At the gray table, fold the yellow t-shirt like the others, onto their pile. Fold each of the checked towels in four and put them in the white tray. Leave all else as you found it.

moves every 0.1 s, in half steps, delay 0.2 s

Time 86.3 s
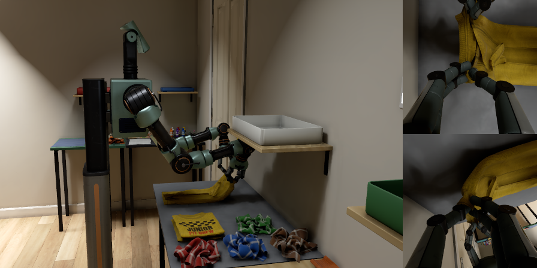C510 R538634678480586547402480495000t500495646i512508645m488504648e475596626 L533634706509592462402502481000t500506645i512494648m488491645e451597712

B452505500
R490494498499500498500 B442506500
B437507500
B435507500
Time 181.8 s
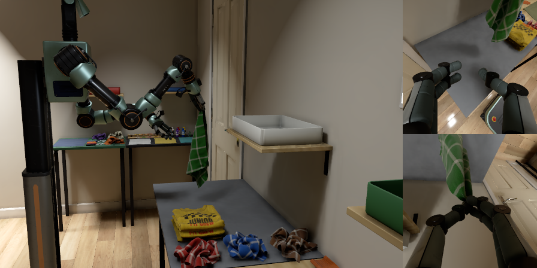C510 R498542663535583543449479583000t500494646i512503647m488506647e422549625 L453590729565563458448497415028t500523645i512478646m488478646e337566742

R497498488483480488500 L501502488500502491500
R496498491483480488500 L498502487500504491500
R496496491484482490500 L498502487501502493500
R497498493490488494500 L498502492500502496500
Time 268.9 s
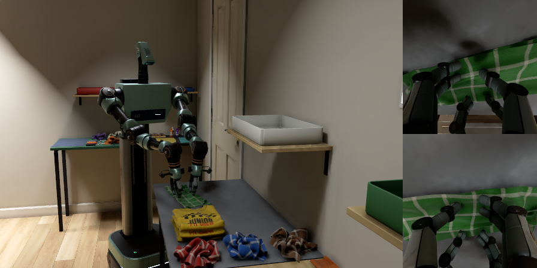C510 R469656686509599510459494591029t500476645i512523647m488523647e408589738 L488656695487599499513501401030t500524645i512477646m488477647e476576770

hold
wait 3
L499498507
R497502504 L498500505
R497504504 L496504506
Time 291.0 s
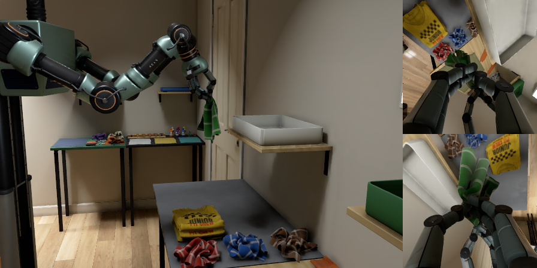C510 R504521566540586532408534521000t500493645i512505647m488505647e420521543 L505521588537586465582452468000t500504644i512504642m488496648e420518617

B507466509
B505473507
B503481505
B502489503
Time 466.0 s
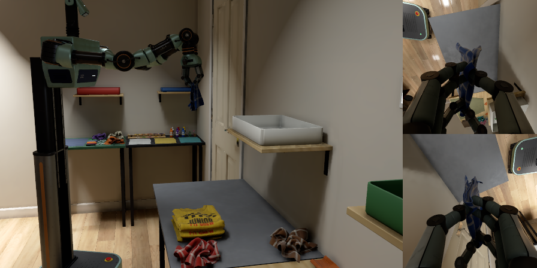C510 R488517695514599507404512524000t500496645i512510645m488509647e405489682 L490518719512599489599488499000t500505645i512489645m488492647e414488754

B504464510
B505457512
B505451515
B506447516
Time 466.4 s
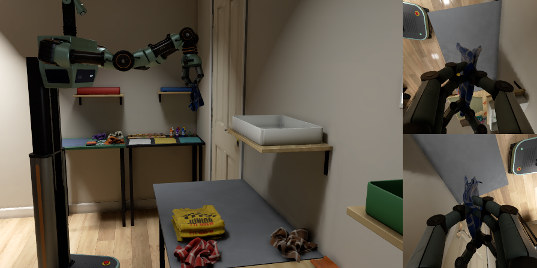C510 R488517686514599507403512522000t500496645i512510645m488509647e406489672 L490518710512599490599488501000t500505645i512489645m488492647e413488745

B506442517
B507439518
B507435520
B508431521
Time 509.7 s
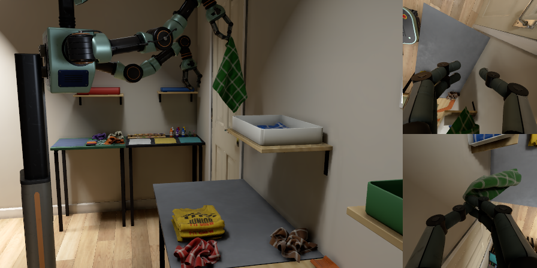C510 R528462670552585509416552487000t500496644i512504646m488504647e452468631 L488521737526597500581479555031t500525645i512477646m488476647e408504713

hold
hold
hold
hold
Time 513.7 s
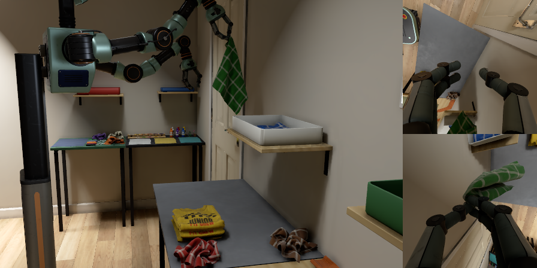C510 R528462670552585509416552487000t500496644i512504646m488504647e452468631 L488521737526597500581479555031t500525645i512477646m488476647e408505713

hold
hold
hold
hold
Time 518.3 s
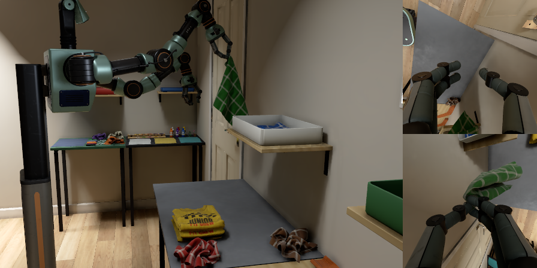C510 R528484670552585509416552487000t500496644i512504646m488504647e452491631 L488544737526597500581479555031t500525645i512477646m488476647e408526712

R496540497e499538498 L495540498e501538502
R496540497e500538500 L496540497e501536502
R496538497e500536500 L496538497e501534502
R496534497e499532498 L497534499e502530504
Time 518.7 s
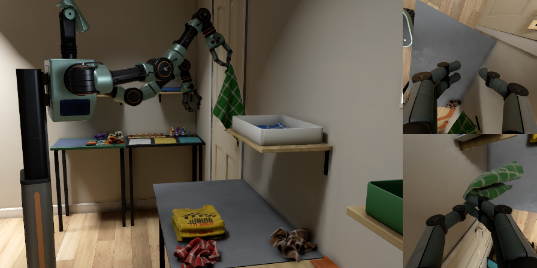C510 R528493670552585509416552487000t500496644i512504646m488504647e452500631 L488552738526597500581479555031t500525645i512477646m488476647e408535713

R496534497e499532498 L497534499e502532504
R497536499e499532498 L497534499e502534504
R497542499e499538498 L497540499e501538502
R495542498e500542500 L497542499e501540502
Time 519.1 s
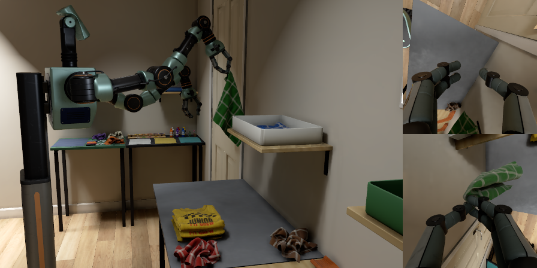C510 R528501670552585509416552487000t500496644i512504646m488504647e452508631 L488561737526597500581479555031t500525645i512477646m488476647e408543713

R495538498e499538498 L497540499e501538502
R496530497e498526496 L496530497e504532503
R496516497 L496516497e504518503
R496506497
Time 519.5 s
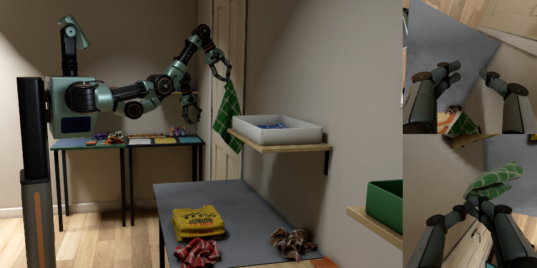C510 R527510670552585509416552487000t500496644i512504646m488504647e452517631 L488570737526597500581479555031t500525645i512477646m488476647e408552713

hold
hold
hold
hold
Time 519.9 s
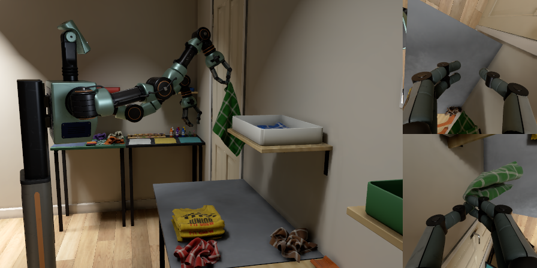C510 R528512670552585508416552487000t500496644i512504646m488504647e452519631 L488572737526597500581479555031t500525645i512477646m488476647e408555713

hold
R496502500 L497500499
R492508506504508503500 L501504493496498497500
R488516512508516507500 L506510488492496497500
R485520516511518508500 L507512486489496496500
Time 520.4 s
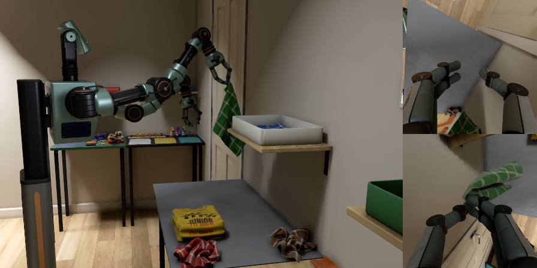C510 R528512670552585509416552487000t500496644i512504646m488504647e452519631 L488572737526597500581479555031t500525645i512477646m488476647e408555713

R485520516511518508500 L507512486489496496500
R485520516511518508500 L506512484488496494500
R485520516511520508500 L508510483488498494500
R487520515511520508500 L508510485489498496500
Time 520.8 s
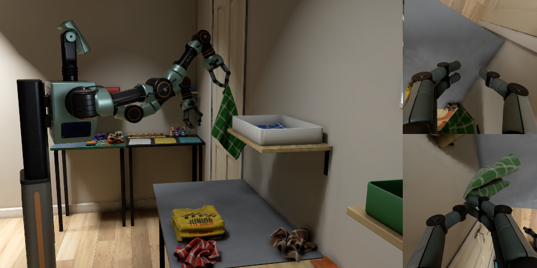C510 R526516674548587508412548500000t500496644i512504646m488504647e451520632 L490574735528596495579481559031t500525645i512477646m488476647e408556713

R487520515511518508500 L507510486491496495500
R486518513511518508500 L507510486491496495500
R486518513511518508500 L506510484489496496500
R486518513511518508500 L507510486489496496500
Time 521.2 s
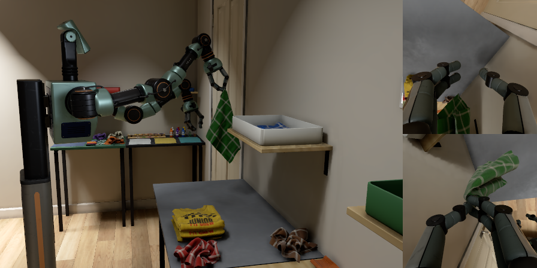C510 R523521677544589509411542516000t500496644i512504646m488504647e450520634 L492577732531594488577483562031t500525645i512477646m488476647e407558713

R487520515511520510500 L507510486489496496500
R487520515511520508500 L507510486491498495500
R487518515511520508500 L507510486491498495500
R486518513511518508500 L507510486491496495500
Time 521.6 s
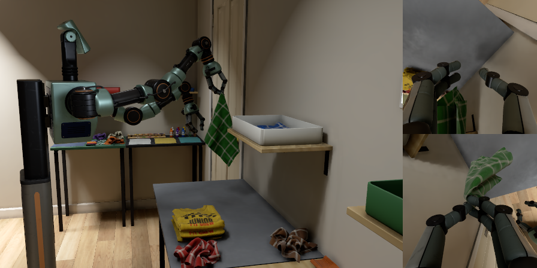C510 R521525681539591510412535531000t500496644i512505646m488504647e450521635 L494579729534592482574485565031t500525645i512477646m488476647e407559713

R486518513511518508500 L507510486489496496500
R486520513511518510500 L506512484489496496500
R486520513511520510500 L507510486489496496500
R488518512511520508500 L507510486491496495500
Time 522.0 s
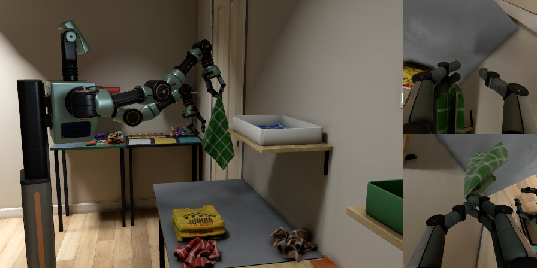C510 R519529684536593512415527545000t500496644i512505646m488504647e449522636 L496582726537590476573488568031t500525645i512477646m488476647e406561713

R486518513511518508500 L507510486491498495500
R486520513511518508500 L508510483488498494500
R486520513511518508500 L507510486489496496500
R487520515511520508500 L507512486489496496500
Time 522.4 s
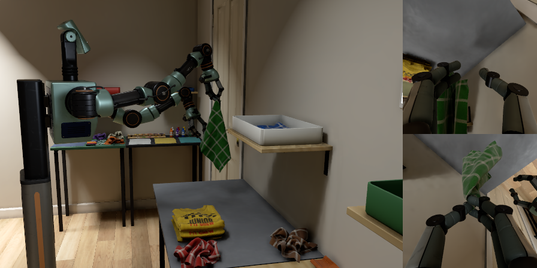C510 R517534688531594514421517559000t500496644i512505646m488504647e449524636 L498585723540587471571491570031t500525645i512477646m488476647e405563713

R487518515511520508500 L506510484491496495500
R486518513511518508500 L506510484491496495500
R484520514511518508500 L508510483491496495500
R486518513511518508500 L508512485489496496500
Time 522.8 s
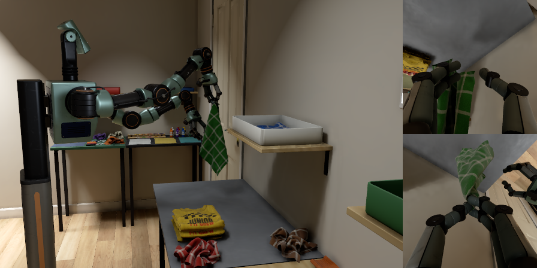C510 R515538691528595517429508570000t500496644i512505646m488504647e448526637 L500587720543583466569494573031t500525645i512477646m488476647e405565712

R487520515511518508500 L508510483489498496500
R487520515511520508500 L507510486488498494500
R486520513511518508500 L507510486491496495500
R490510507507510506500 L503506492494496496500
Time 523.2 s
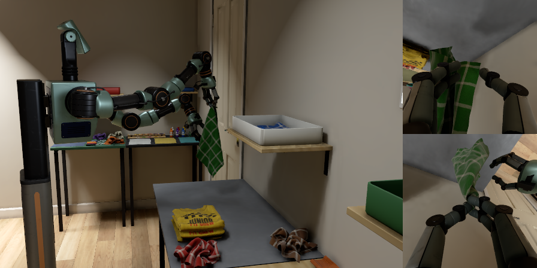C510 R513542695525595521439498579000t500496644i512505646m488504647e448530638 L502590717546580461567498575031t500525645i512477646m488476647e404566712

R494504501 L499500494
L496498497500500500500
hold
hold
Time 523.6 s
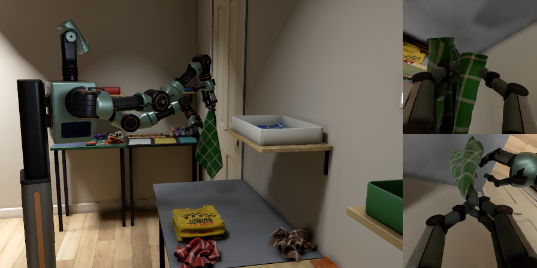C510 R511545697523594524446492584000t500496644i512505646m488504647e447533638 L504591715549576458565500576031t500525645i512477646m488476647e403568711

hold
R496496497
hold
hold
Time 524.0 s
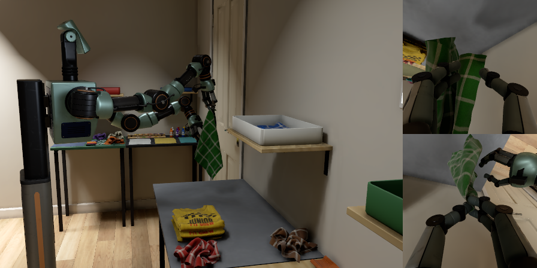C510 R511545697523594524446492584000t500496644i512505646m488504647e447533638 L504591715549577458565500576031t500525645i512477646m488476647e403568711

hold
hold
hold
hold
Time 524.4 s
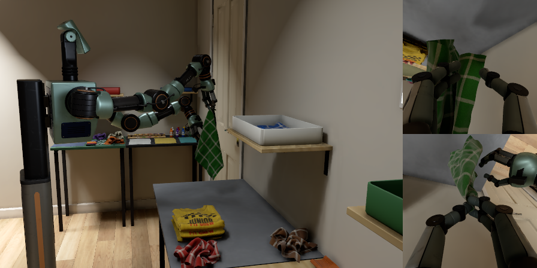C510 R511545697523594524446492583000t500496644i512505646m488504647e447533638 L504591715549577458565500576031t500525645i512477646m488476647e403568711

hold
hold
hold
hold
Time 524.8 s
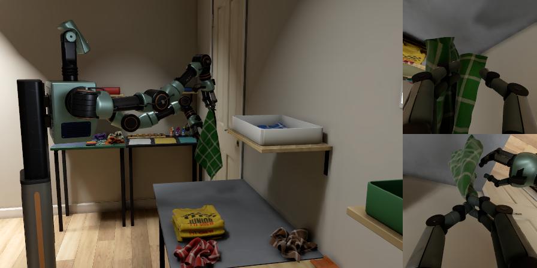C510 R511545697523594524446492583000t500496644i512505646m488504647e447533638 L504591715549577458565500576031t500525645i512477646m488476647e403568711

hold
hold
hold
hold
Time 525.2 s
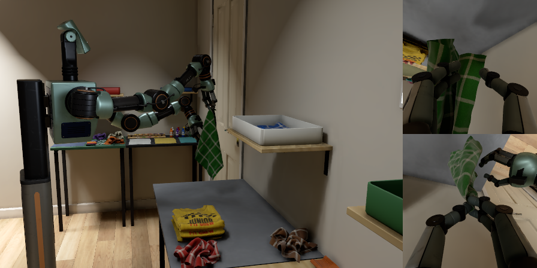C510 R511545697523594524446492583000t500496644i512505646m488504647e447533638 L504591715549577458565500576031t500525645i512477646m488476647e403568711

hold
hold
hold
hold
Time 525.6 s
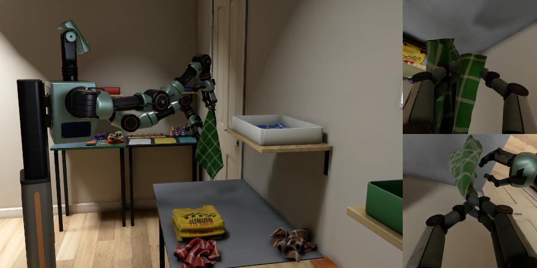C510 R511545697523594524446492583000t500496644i512505646m488504647e447533638 L504591715549577458565500576031t500525645i512477646m488476647e403568711

hold
hold
hold
hold
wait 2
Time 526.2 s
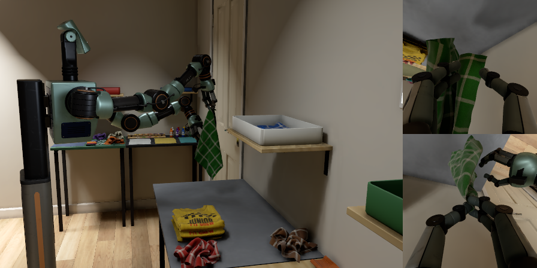C510 R511545697523594524446492583000t500496644i512505646m488504647e447533638 L504591715549577458565500576031t500525645i512477646m488476647e403568711

R496500497500494500500 L493500499500502500500
R496502495500486500500 L490502498
R497504495500482500500 L488504499499502498500
R497504495500482500500 L488504499499504498500
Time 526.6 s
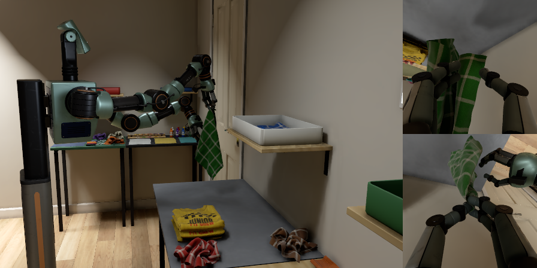C510 R511545697522595524444492583000t500496644i512505646m488504647e448533638 L503591715548577458566500576031t500525645i512477646m488476647e403568711

R497504493500482500500 L487506500
R497504493500482500500 L487506500
R497504495500480500500 L488506497500502500500
R497504495500482500500 L490502498499504498500
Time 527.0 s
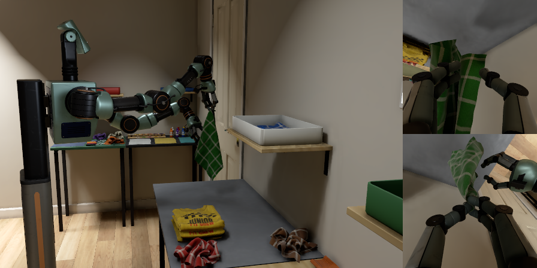C510 R511546697519595526434492575000t500496644i512505646m488504647e448534637 L501593715548576457567500574031t500525645i512477646m488476647e402570712

R496504495500482500500 L488504499
R496504495500482500500 L487504500500502500500
R496502495500482500500 L488504497500502500500
R497502493500482500500 L488504499500504500500
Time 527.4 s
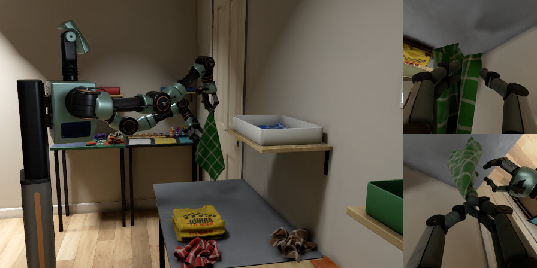C510 R511548696515595528425492566000t500496644i512505646m488504647e449534636 L499594715548576455568500573031t500525645i512477646m488476647e401572712

R497504493500482500500 L488506499
R497504495502480499500 L488504499499502498500
R497504495500482500500 L488504499499502498500
R496502495500482500500 L488504499500504500500
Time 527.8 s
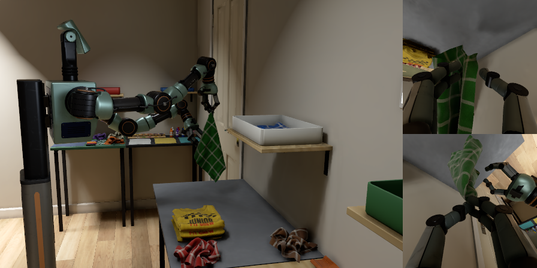C510 R511549695511595530417492555000t500496644i512504646m488504647e450534635 L497596715547576455570500572031t500525645i512477646m488476647e399574712

R496502495500482500500 L488504499
R497504495500482500500 L488504499500502500500
R497504495500482500500 L488504499499502498500
R497504495500480500500 L488504499499504498500
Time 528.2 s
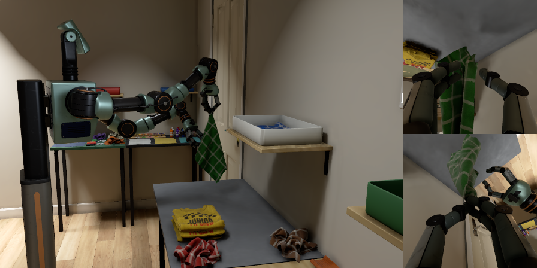C510 R511550695507595532410492543000t500496644i512504646m488504647e451534634 L495597715546575453571500570031t500525645i512477646m488476647e398576712

R496504495502480499500 L488504499
R496502495502482499500 L488504499500502500500
R495504494500482500500 L488504499500502500500
R495502494500482500500 L488504499500504500500
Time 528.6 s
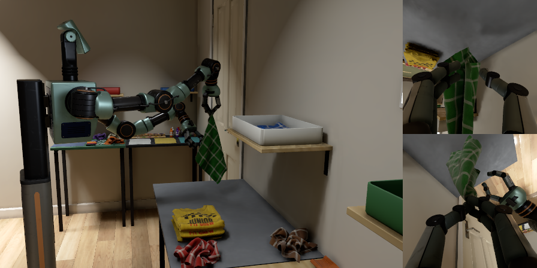C510 R511551695503595533405492530000t500496644i512504646m488504647e452533633 L494598716546575452573500569031t500525645i512477646m488476647e397578712

R495504494500482500500 L488504499
R497504495500482500500 L488506499499502498500
R497504495500482500500 L488506499499502498500
R495502494500482500500 L488504499500504500500
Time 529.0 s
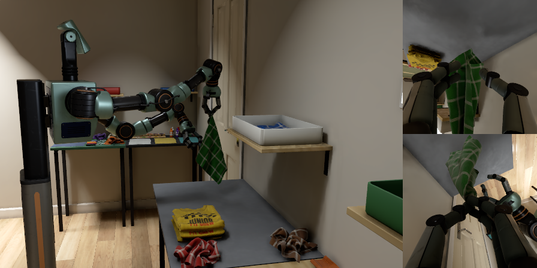C510 R510552694498594533402492518000t500496644i512504646m488504647e453531632 L492600716545575451574500567031t500525645i512477646m488476647e396579713

R495504494500482500500 L488504499
R495504494500482500500 L488504499500502500500
L491502500
hold
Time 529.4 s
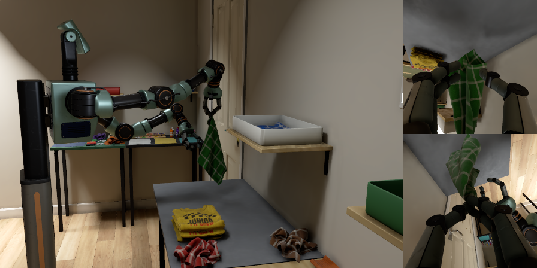C510 R510553693494595532400492505000t500496644i512504646m488504647e454527631 L490601716544575450575500566031t500525645i512477646m488476647e394581713

hold
hold
hold
hold
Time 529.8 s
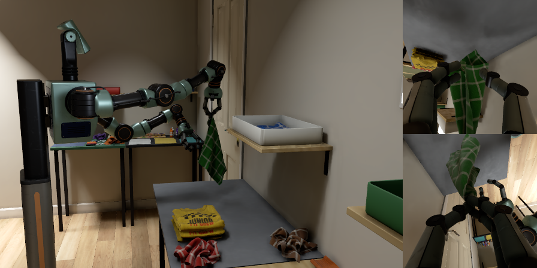C510 R510554693492595532400492501000t500496644i512504646m488504647e454526631 L489602716544574450575500566031t500525645i512477646m488476647e394581713

hold
hold
hold
R494500496
